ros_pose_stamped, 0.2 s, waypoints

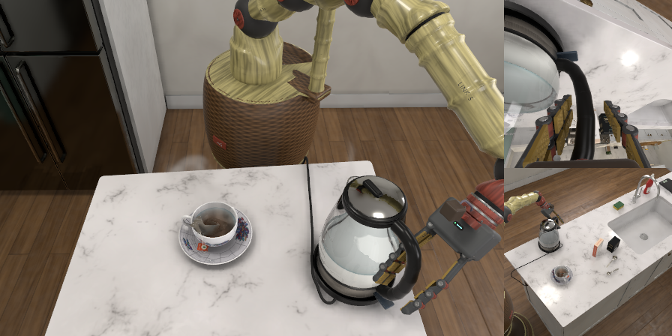R 403 710 137, 66 -20 -72, 34 94 6, 54. Camera 833 767 788, -51 -49 -71, -70 72 0
pose: {position: {x: 0.4029, y: 0.7096, z: 0.1375}, orientation: {x: 0.172, y: 0.912, z: -0.039, w: 0.371}}
gripper: {position: 0.0536}

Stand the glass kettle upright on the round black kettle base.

pose: {position: {x: 0.3706, y: 0.7198, z: 0.1728}, orientation: {x: 0.173, y: 0.912, z: -0.039, w: 0.371}}
gripper: {position: 0.0526}
